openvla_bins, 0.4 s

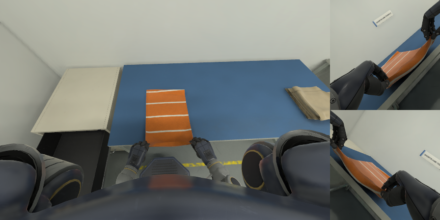R 153 189 614, -22 -4 98, -32 -94 -11, 0, tips 17 45 121, 20 59 126, 4 53 124, -12 50 122, -28 51 109. L -99 204 604, 16 -5 99, -25 97 9, 0, tips 19 -47 121, 19 -61 126, 5 -55 125, -12 -50 122, -28 -52 109. Base. Head -3 60. Camera 905, 0 -50 -87

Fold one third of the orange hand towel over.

129 141 125 122 134 133 0 128 128 128 128 128 128 128 128 128 128 128 128 128 128 128 129 139 126 122 122 123 0 128 128 128 128 128 128 128 128 128 128 128 128 128 128 128 128 128 128 128 128
